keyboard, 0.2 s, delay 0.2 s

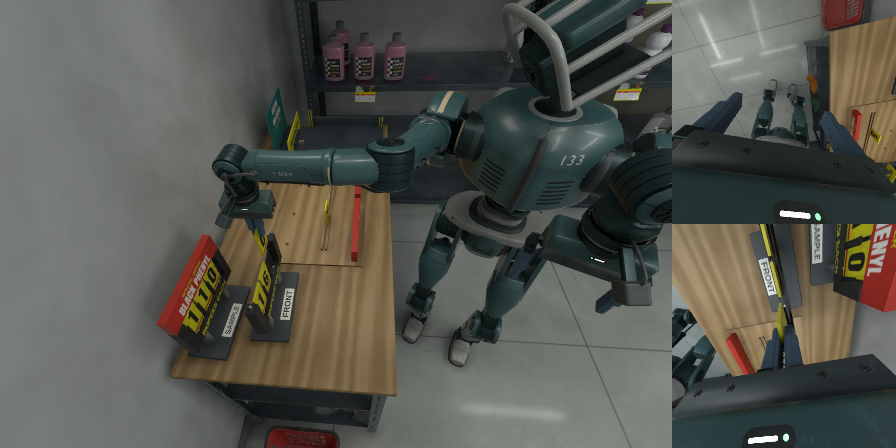R -222 581 480, 0 100 0, -100 0 6, 4. L 317 444 236, 0 100 0, -87 0 50, 110. Base. Camera 863, -4 76 65, 100 5 0

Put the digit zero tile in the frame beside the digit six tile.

R> f3 x4
